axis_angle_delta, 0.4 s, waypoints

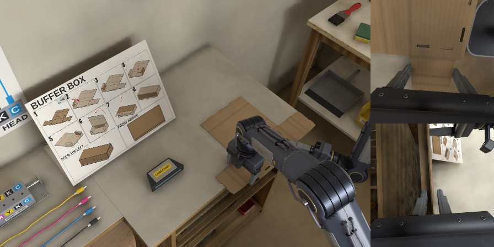R 518 -70 2, 91 42 0, -1 1 100, 21. L 557 133 12, 0 0 -100, -100 -1 0, 87. Base. Camera 212 695 1096, 45 -40 -80, -66 -75 2

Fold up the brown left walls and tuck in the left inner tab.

right position: 0.0 0.0 -0.1; rotation: -0.19 0.62 -0.76 0.3; gripper: 0.0
left position: 0.0 0.0 0.0; rotation: 0.00 0.00 1.00 0.7; gripper: 10.4
base: 0.0 0.0 0.0
